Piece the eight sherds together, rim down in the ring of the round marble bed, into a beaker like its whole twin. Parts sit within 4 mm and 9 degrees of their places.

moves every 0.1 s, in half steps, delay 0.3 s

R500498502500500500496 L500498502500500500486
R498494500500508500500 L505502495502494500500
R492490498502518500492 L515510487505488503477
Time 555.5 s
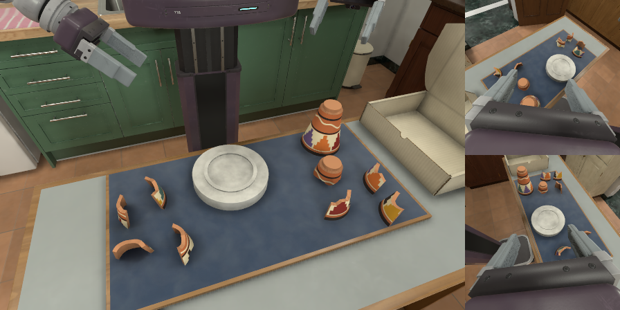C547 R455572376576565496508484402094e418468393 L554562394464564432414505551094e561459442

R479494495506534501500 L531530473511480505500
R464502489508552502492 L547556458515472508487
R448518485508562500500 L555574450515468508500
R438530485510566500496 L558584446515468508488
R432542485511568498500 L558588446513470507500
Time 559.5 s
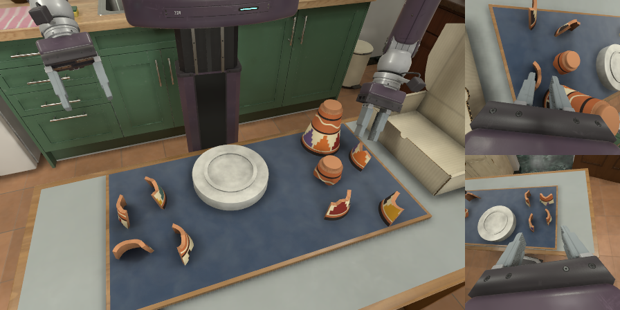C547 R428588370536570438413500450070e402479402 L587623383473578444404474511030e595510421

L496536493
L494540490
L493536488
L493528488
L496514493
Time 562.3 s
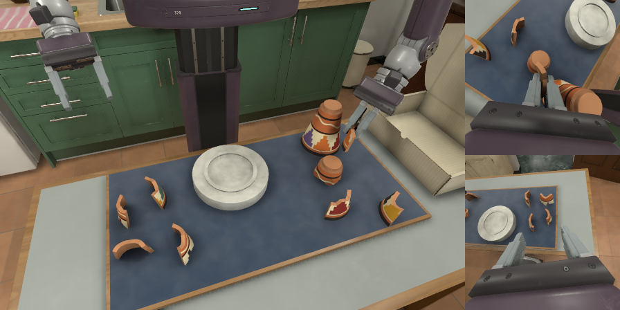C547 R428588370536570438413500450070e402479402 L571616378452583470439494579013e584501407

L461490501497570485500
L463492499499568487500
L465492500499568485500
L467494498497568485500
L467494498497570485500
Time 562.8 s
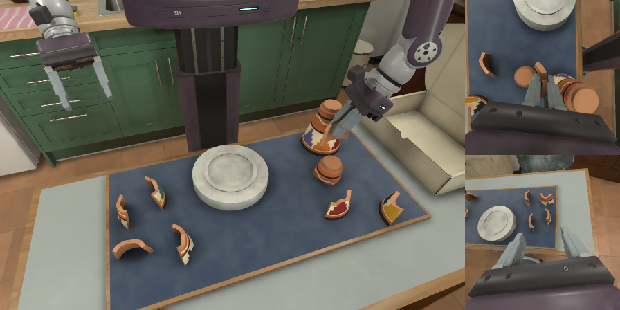C547 R428588370536570438413500450070e402479402 L560613377455589499500501600013e571497397

L468494496499568485500
L468496496499568485500
L468496496499568487500
L468496494501568488500
L471496493501568486500
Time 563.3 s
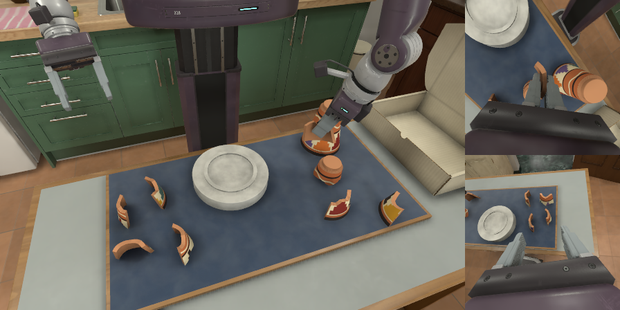C547 R428588370536570438413500450070e402479403 L551612376476595522561497579013e554494390

L469498492499568485500
L469498490499568485500
L469498490501568486500
L467498490501568486500
L467498490501568486500
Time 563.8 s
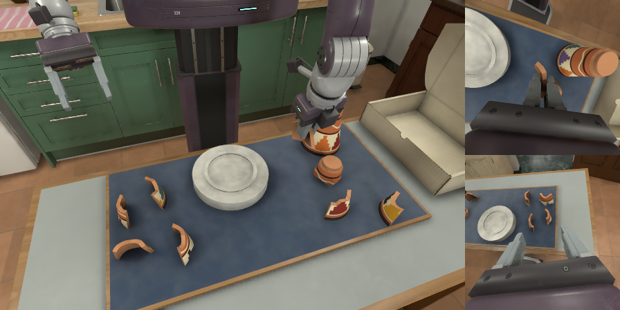C547 R428588370536570438413500450070e402479403 L543612374503596528594488533013e539494387

L468498488501568486500
L466500486501568486500
L464500485501570486500
L463500485501570486500
Re502500500 L461500482501568486500e443508513
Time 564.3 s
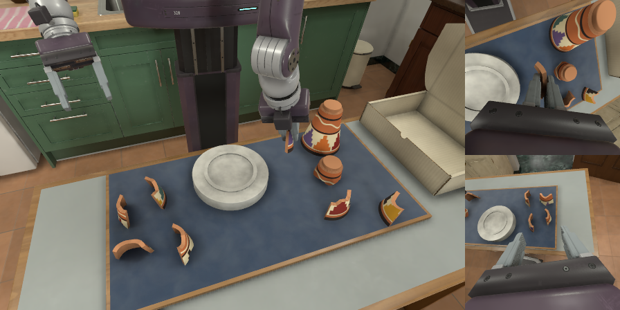C547 R428588370536570438413500450070e402479403 L533611370534592516589473464013e517495388

L461502482503568486500
L459502482503568486500
L457504483501568486500
L455504483501568488500
L453504482503568486500
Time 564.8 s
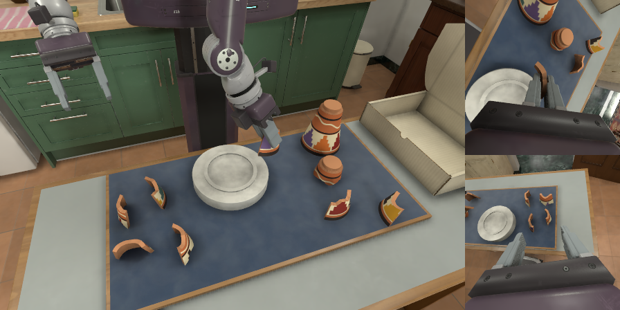C547 R428588370536570438413500450070e402479403 L522612365549586490544466417013e502498393

L451506482503570486500
L449508481503570486500
L447512483503570488500
L448514483503568488500
L454514487502562490500
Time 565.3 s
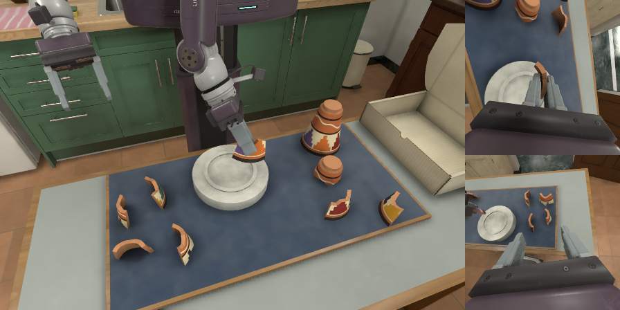C547 R428588370536570438413500450070e403479403 L508614359545581461480466408013e493502399

L461514491502552492500
L471520493501534494500
L481522495500516498500
L490514498500506500500
hold
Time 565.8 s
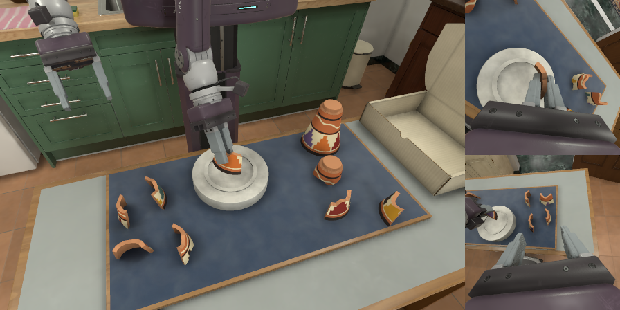C547 R428588370536570438413500450070e403479403 L496618356527578444434473430013e490506402

hold
hold
hold
hold
L504498501
hold
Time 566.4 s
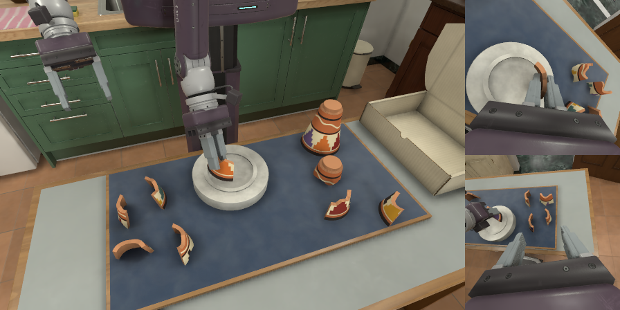C547 R428588370536570438413500450070e403479403 L493621355524578442428474436013e489509402

hold
hold
L503508503500504502500
L503518505499506504500
L501520504
L501518504
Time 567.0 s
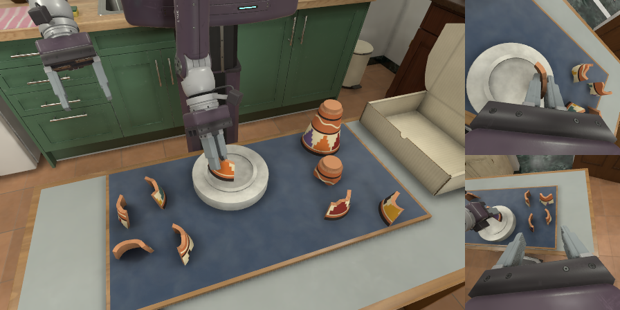C547 R428588370536570438413500450070e402479403 L493621354524578442428474436013e489509401

L501514502500502500500
L501510502
L500506500
L499502498
hold
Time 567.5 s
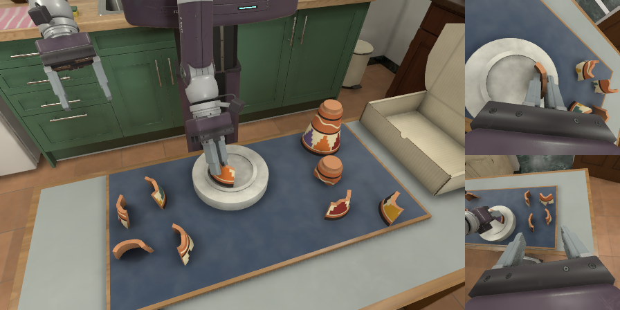C547 R428588370536570438413500450070e402479403 L493627355521578441426473438013e490514401

L500500500
hold
L500498500500500502513
hold
hold
hold
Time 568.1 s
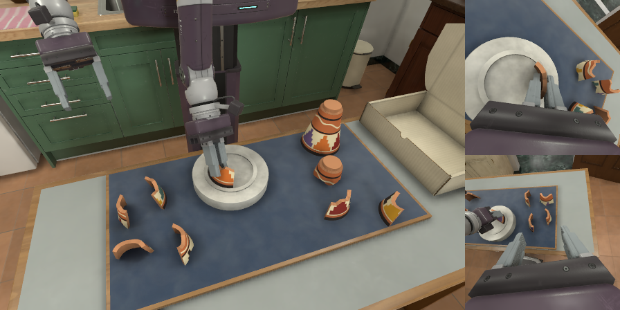C547 R428588370536570438413500450070e402479403 L493627354521578441426473438015e490515401

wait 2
L499482514
L494464523
L493446529
L499436529502502499500
L533446516518508492500
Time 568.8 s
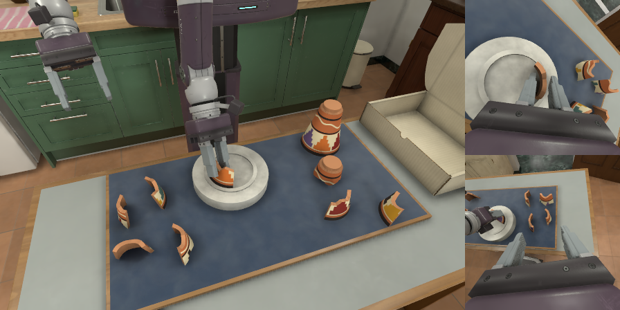C547 R428588370536570438413500450070e402479403 L492624356520578441427472438026e489511402

L574464500536512488500
L606484487543512494500
L624498483541510502500
L626504479533508508500
L625504479524508512503
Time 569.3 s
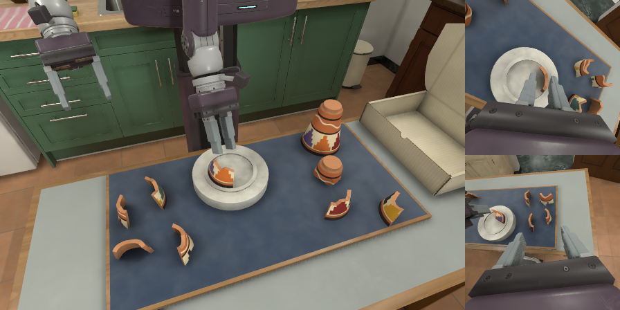C547 R428588370536569438413500450070e402479403 L501612359521586453421486440026e501494399

L623506478515508514500
L621506478508508516500
L619508475500510516500
L620510472492514517500
L622510472485516513500
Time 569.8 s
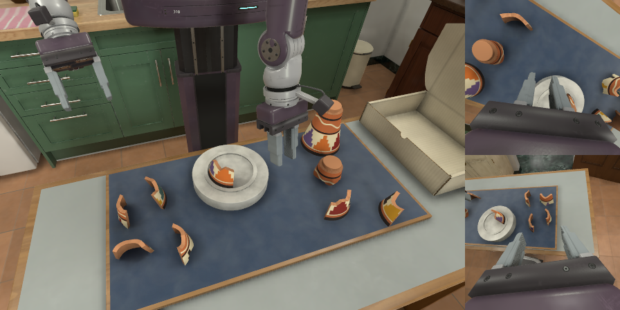C547 R428588370536570438413500450070e402479403 L535614352509596474417493445029e534493390

L621510470479520511500
L620512465472524506500
L616514462465526500500
L606516464460530494500
L590518468461530491500
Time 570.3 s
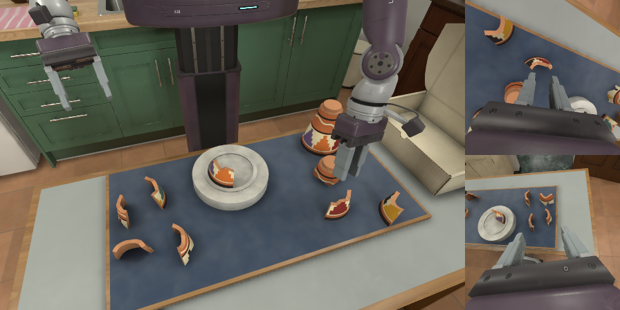C547 R428588370536570438413500450070e402479403 L568617344491593464411476461029e559510404

L561518478469522490500
L532516485479512493500
L513508491489506495500
hold
hold
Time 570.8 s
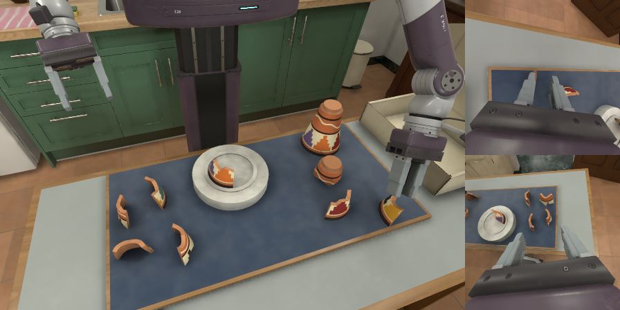C547 R428588370536570438413500450070e402479403 L591622336484580442404474491029e570530411

hold
hold
hold
L498500501
L496500501
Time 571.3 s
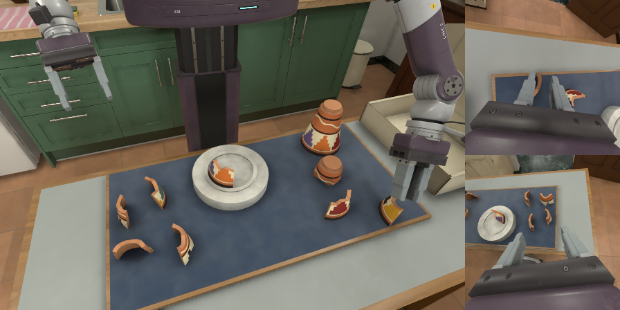C547 R428588370536570438413500450070e402479403 L592623335484578440403475494029e570531411

hold
hold
hold
L498512500500494500500e502504492
L499528496500490500500e503512486
L498538493e504524483
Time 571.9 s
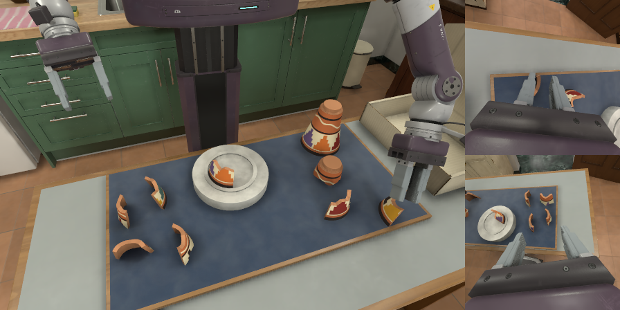C547 R428588370536570438413500450070e402479403 L592623335484578439403475493029e569531411

Re495502497 L496540491e504532484
L497536489e504528484
L497526487
L498514493
L499502498498498500471
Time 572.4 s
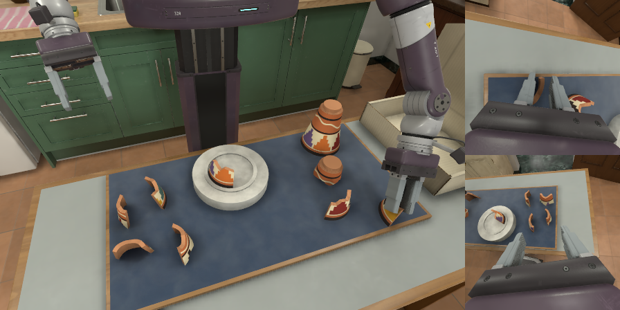C547 R428588370536570438413500450070e402479403 L591632333486578439404475489029e570536407

hold
hold
L501498502
L501496502
L500482502
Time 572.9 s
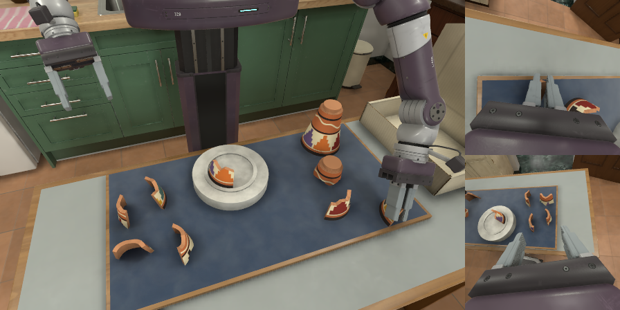C547 R428588370536570438413500450070e402479403 L591635331487578438404475489012e570540406

L497464503500504500500
L481444510500516500500
L461430517500532502500
L434434527501550502500
L413448536501564502500
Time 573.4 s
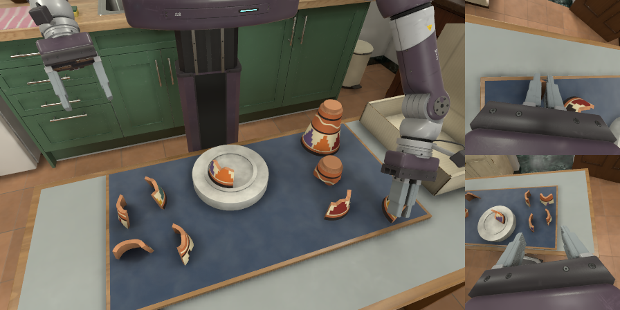C547 R428588370536570438413500450070e402479403 L589628332485578439403475493012e570533406

L399462541501570502500
L392468546501570502500
L389474551501570502500
L388480553500570502500
L386484555501572502500
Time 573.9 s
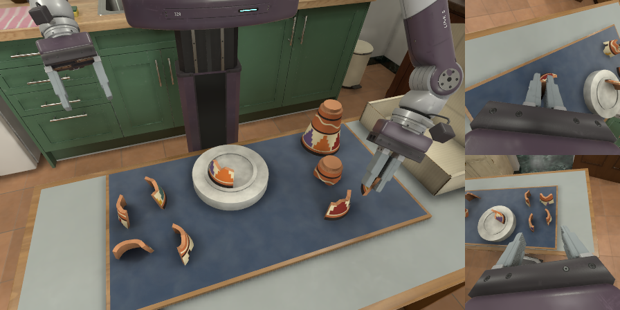C547 R428588370536570438413500450070e402479403 L567615341456578456414476544012e566520406

L388486555501570502500
L390492556501570502500
Re498500500 L392496556502570500500e444502484
L394500556502570500500
L396502557500570502500
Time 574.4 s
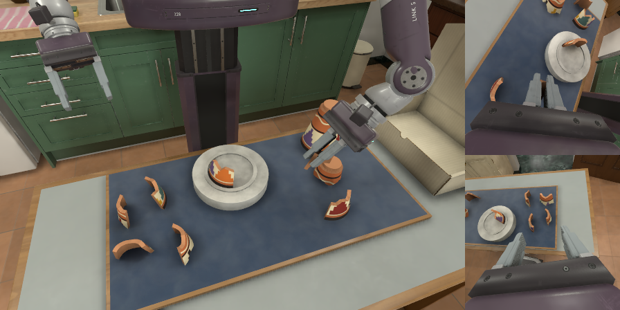C547 R428588370536570438413500450070e402479403 L537612355439579492457476587012e555516403

L402508554500570502500
L410516550502568500500
L424522543502562500500
L442524533500550502500
L463526524500530502500
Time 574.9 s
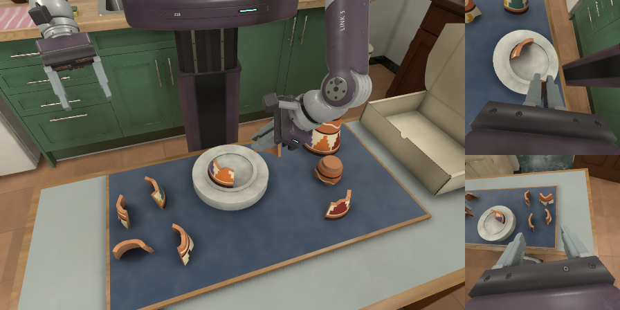C547 R428588370536570438413500450070e402479402 L512613367445579527512475596012e541517399

L480526514
L492518508
hold
hold
hold
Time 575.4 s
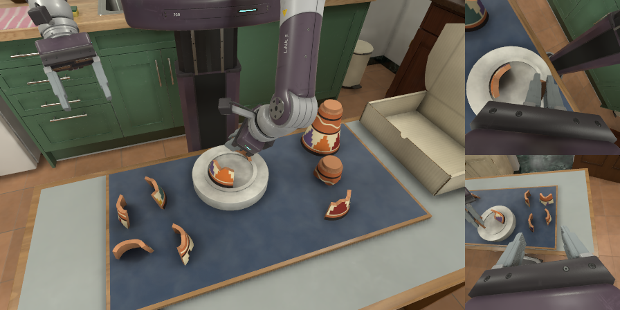C547 R428588370536570438413500450070e402479402 L500621373456578543540475588012e529525395

hold
hold
L503498503
hold
L503498503
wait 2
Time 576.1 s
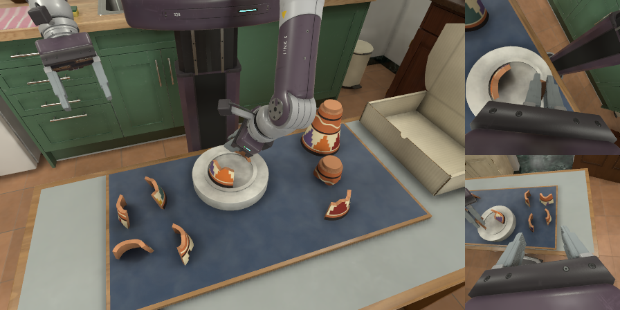C547 R428588370536570438413500450070e402479402 L500621373455579543540475588012e529525395

L499508504502494499500
L496518507503490497500
L499520506501492496500
L501518502
L501516502
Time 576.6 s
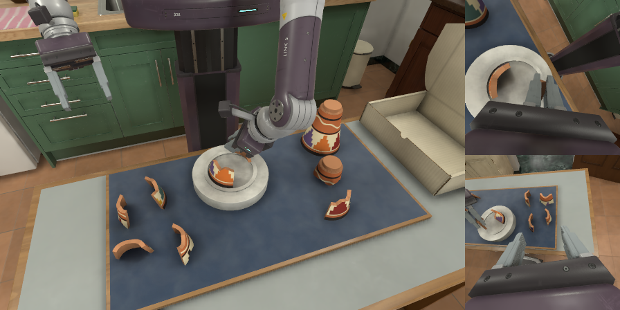C547 R428588370536570438413500450070e402479402 L499623374455578543537473589012e529526395

L501512502
L503506505
L505500505
L505500505
hold
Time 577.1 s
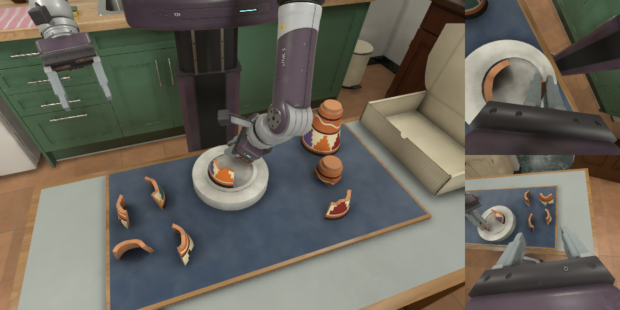C547 R428588370536570438413500450070e402479402 L499627374455579542535473590012e529529395

hold
L501498502500500500513
hold
hold
hold
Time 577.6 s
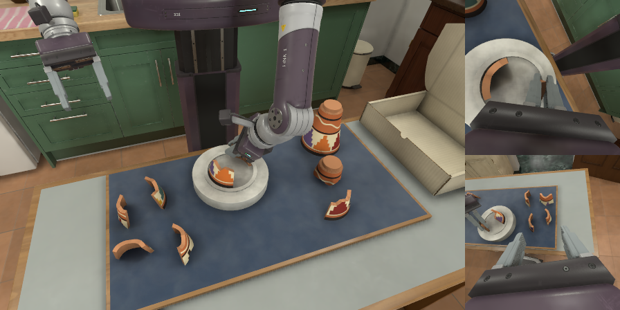C547 R428588370536570438413500450070e402479402 L500627375455579542535473590019e530529395

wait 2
R514500495506500499488 L507484496
R526506486515498499475 L515466487
R545528474523496499500 L523450483
R560550465527496498489 L527440484500498502509
R568566459527496498500 L529436493499482504500
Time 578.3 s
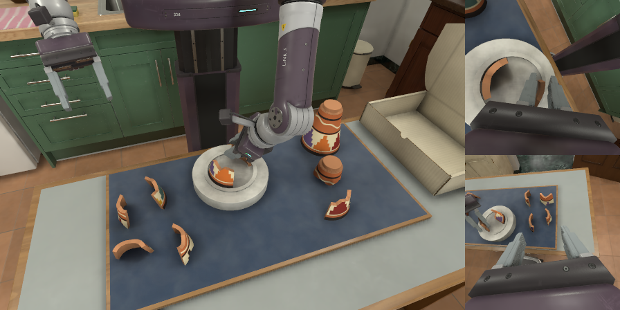C547 R429588369536572440413502450050e406478399 L501625374455579542535473590025e530526394

R568574459527496498496 L535436507497464505517e541438543
R567578463525498498500 L560440525494450509500
R561578468523498499500e538536456 L582444534491442510509e568422566
R552570473520498501500e532534485 L595452542490440508500e573420557
R540562479518498502500e530530497 L600456545490444506508e569428556
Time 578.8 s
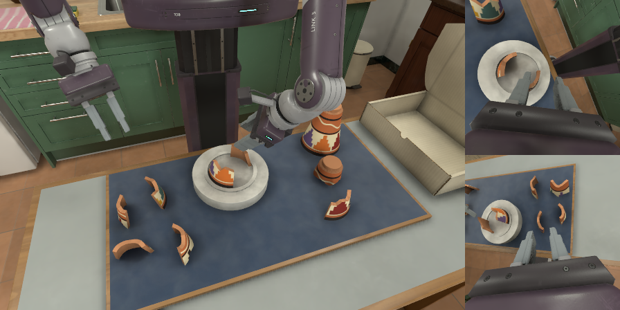C547 R445605357540583462416516449030e423490377 L509609372446578530519476595046e540511403

R528548486512498501500 L601460543491446504500
R514534493 L601464541491446504507
R504516499502500500500 L603466542491446502500
L605466542492446500500
R498498501 L609468543490444500500
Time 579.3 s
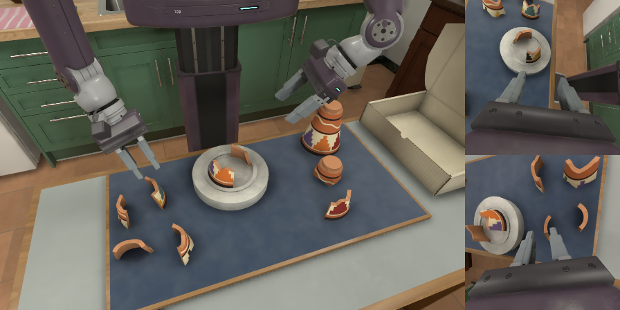C547 R456621351540588477417525450030e433503372 L536597382435575488467486593070e557493422

L607472541488442497500
R500500502 L593480533491444496500
L572488526493452496500
L546496515493464496500
L523500506495476497500
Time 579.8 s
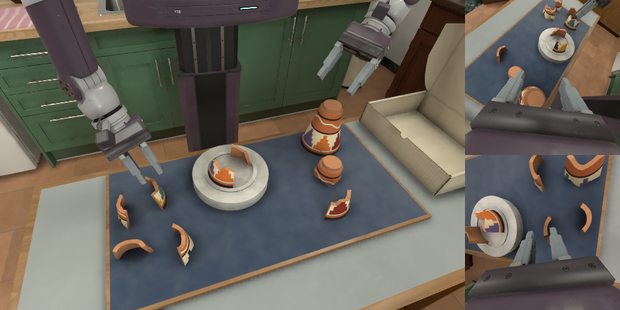C547 R456623351540589477417525450030e433503372 L563589392449572452428495569070e563488438

L508502502499488498500
hold
hold
hold
hold
